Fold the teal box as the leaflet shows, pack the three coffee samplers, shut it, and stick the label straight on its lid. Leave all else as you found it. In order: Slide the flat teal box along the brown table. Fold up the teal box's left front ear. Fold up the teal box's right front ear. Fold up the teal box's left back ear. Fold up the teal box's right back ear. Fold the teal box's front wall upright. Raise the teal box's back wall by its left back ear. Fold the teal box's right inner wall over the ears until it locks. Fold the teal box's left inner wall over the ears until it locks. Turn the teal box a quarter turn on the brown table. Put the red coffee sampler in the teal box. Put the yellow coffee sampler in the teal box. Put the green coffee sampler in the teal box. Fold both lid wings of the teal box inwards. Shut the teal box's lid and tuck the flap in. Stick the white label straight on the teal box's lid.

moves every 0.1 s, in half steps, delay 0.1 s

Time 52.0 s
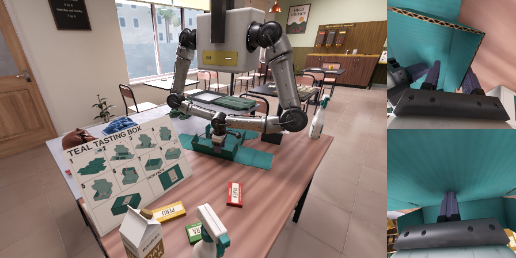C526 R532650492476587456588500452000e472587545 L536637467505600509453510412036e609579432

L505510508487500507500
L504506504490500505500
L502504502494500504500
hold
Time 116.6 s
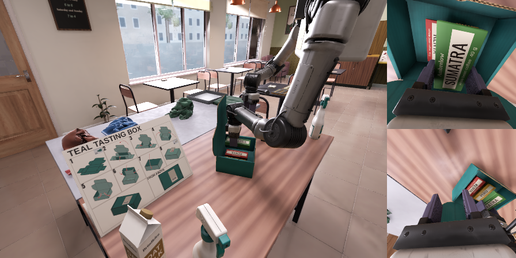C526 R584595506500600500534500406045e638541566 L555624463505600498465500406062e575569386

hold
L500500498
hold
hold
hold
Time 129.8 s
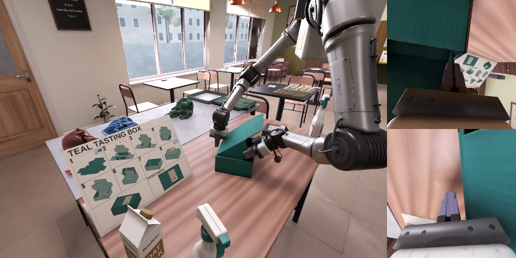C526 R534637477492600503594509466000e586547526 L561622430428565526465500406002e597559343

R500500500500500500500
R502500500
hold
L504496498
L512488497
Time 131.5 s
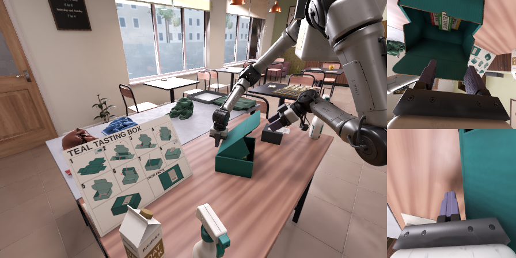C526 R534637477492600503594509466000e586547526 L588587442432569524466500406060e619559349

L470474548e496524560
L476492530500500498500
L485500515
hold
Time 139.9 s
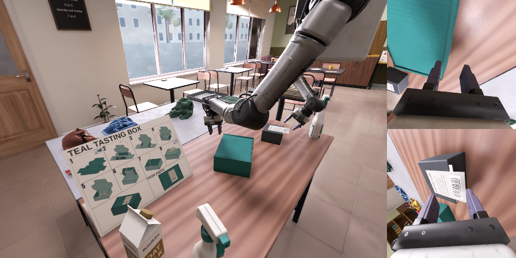C526 R652624510451582530570558457058e665540563 L531616477517598494407518533041e551560404

hold
R498500500
hold
hold
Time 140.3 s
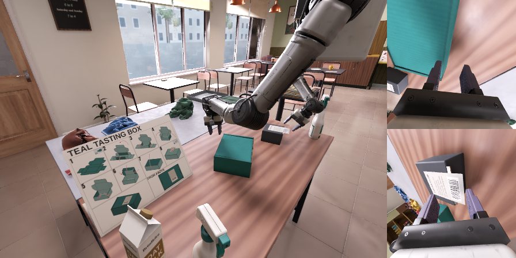C526 R652625510451582530570557457058e665540562 L531617477517598494407518533041e551560404

hold
R498500500
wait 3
R494516500
R486532501e483518491
R477538506
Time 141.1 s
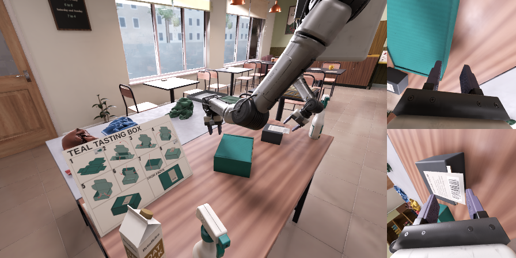C526 R651626510451582530570557457058e665541562 L531617477517598494407518533041e551560404

R477534510
R485520511
R492508505500500500486
R500496502
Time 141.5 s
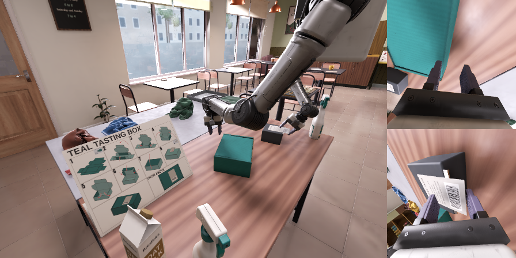C526 R647632511451582530570558457058e661544561 L531617477517598494407518533041e551560404

R504490498500500500472
R504484498
R502482498500500500473
R500484500
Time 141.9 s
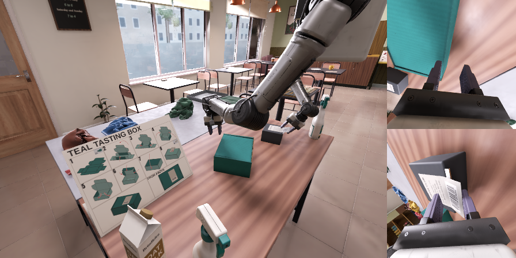C526 R647631511451582530570557457036e662543561 L531617477517598494407518533041e551560404

R498486502500500500489
R498492502
R500496502
R500498500
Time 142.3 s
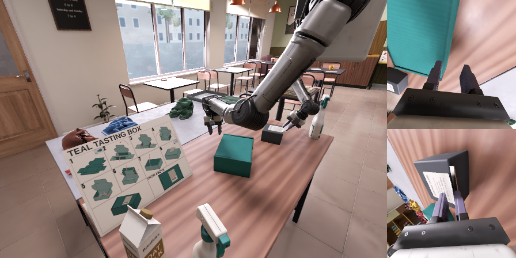C526 R647628511451582530570557457016e663541563 L531617477517598494407517533041e551560404

R500498500500500500484
hold
hold
hold
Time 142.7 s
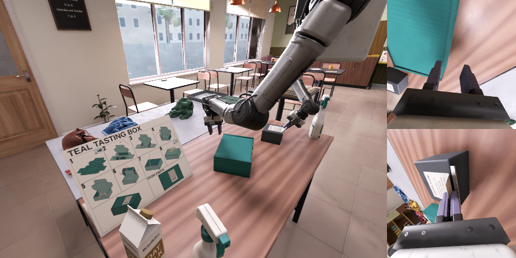C526 R647628511451582530570557457001e663541563 L531617477517598494407518533041e551560404

hold
hold
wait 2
R496496502
R494490504
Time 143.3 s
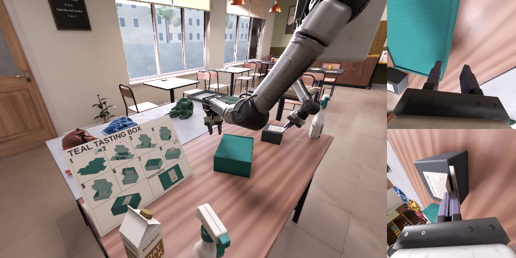C526 R647627511451582530570557457000e663541563 L531617477517598494407518533041e551560404

R492478505
R490464505
R487448507e500472522
R489434507e502466528
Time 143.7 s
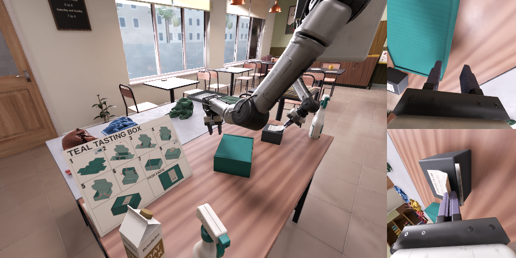C526 R646623512451582530570557457000e663539565 L531617477517598494407517533041e551560404

R484422505e506460531
R474418502502498502500e508462527
R457426489502498506500e497482514
R438444473503496510500e482510499
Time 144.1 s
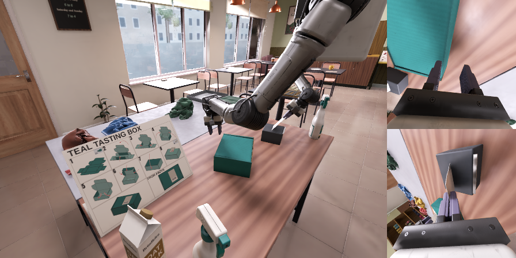C526 R643608513451582530570558457000e664531570 L531617477517598494407517533041e551560404

R415464454505494512500e463540479
R400478443507492515500e448558466
R392486436507492517500e439566457
R394486436507492517500e435564453
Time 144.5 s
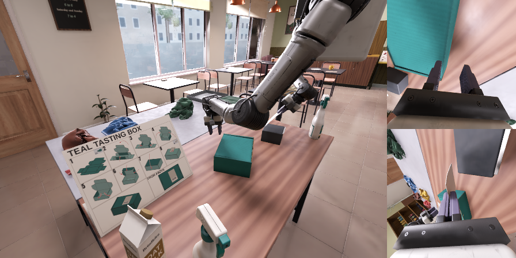C526 R627600505444577530567564462000e658537568 L531617477517598494407517533041e551560404

R394486438507492517500e431558451
R394490438507492517500e430554447
R394496438507492517500e426548444
R394502436509492517500e424544440
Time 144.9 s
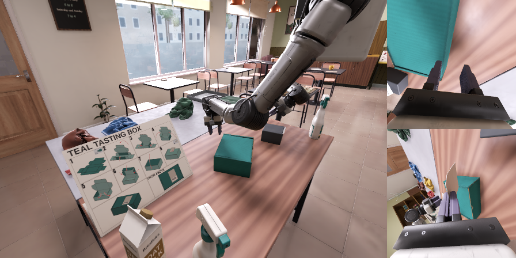C526 R603597490432567530560574470000e640552554 L531617477517598494407517533041e551560404

R394506438509492517500e424538438
R394508438509492517500e426532436
R394510438507492517500e428524437
R398512438507494515500e430520437
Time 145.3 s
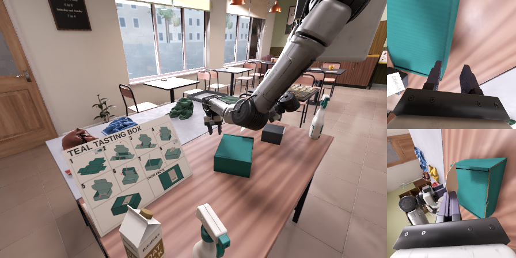C526 R584598479424558530553582477000e629557545 L531617477517598494407517533041e551560404

R410516445507494513500e440514441
R427518457507496511500e453510450
R454522473503496508500
R477522486
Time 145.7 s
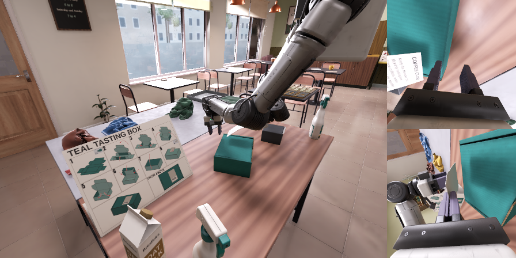C526 R565601468418549530546587483000e616561532 L531617477516598494407517533041e551560404

R492514495
R498504500500500500500
hold
R502500500
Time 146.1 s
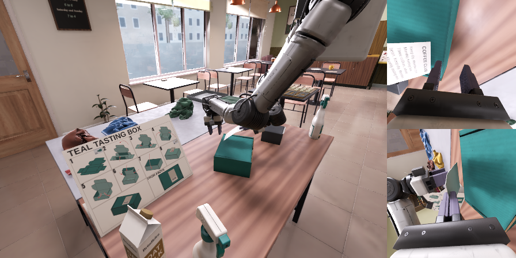C526 R562604466417547530544588484000e615561530 L531617477517598494407517533041e551560404

hold
hold
hold
R502500500
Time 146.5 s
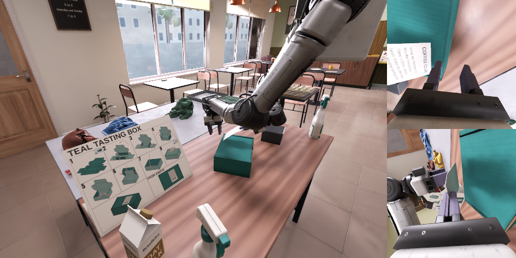C526 R562604466417547530544588484000e615561530 L531617477517598494407518533041e551560404

hold
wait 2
R500506500 L506502498
R500512498 L516506495
R502520498 L531510490500502498500
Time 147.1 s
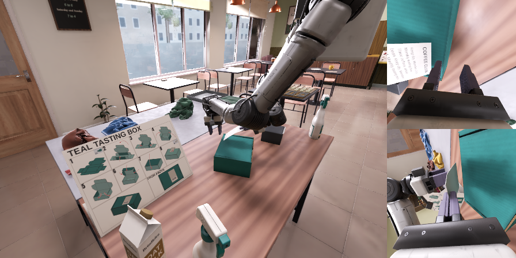C526 R562605466417547530544588484000e615561530 L532617477517598494407517533041e551560403

R502528496 L541514485
R504534496500502500500 L549518484498500496500
R506536496 L551518484498500496500
R510536497 L543516487
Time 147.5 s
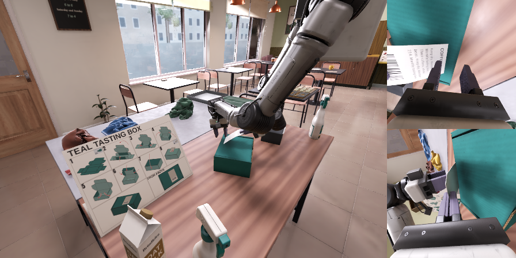C526 R563611465417547530544588484000e616563527 L540620474519598494408520533041e555562400

R514536495e503506486 L533512490
R517534493 L516506495
R514534495 L506502498
R512534495
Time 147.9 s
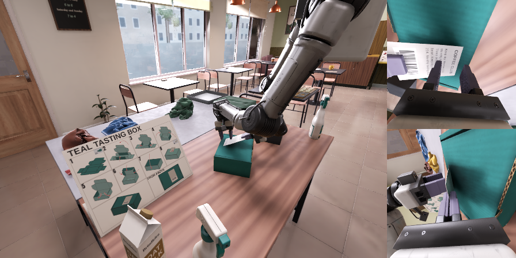C526 R565618464417547531544588484000e618564524 L546622472519598493408520534041e559564398

R512534495
R510528497
R506522498 L502502498
L519512493
